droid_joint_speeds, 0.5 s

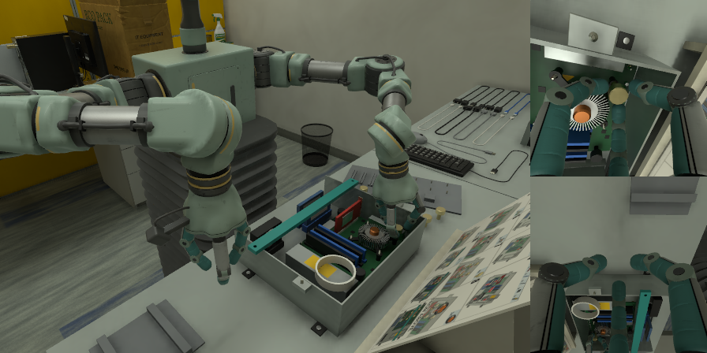R joints 115 51 -109 100 -109 106 42, 491 -303 187, 0 0 -100, -87 49 0, 32, tips 0 -24 147, 21 12 147, -21 12 147. L joints 94 23 -102 87 -129 98 80, 586 134 65, 17 13 -98, 68 70 21, 28, tips 0 22 146, 19 -11 147, -19 -11 147. Torso joints 310. Base. Camera 833 -525 587, -62 59 -51, 70 72 -2

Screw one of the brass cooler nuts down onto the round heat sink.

[0.00, 0.00, 0.00, 0.00, 0.00, 0.00, 0.00, 0.77, 0.000, 0.000, 0.000, 0.000, 0.000, 0.000, 0.000, 0.000, 0.000, 0.00, 0.00, 0.00, 0.00, 0.00, 0.00, 0.00, 0.97, 0.000, -0.030, -0.010, -0.039, 0.023, -0.019, 0.034, 0.020, -0.017, 0.000, 0.000, 0.000, 0.000]
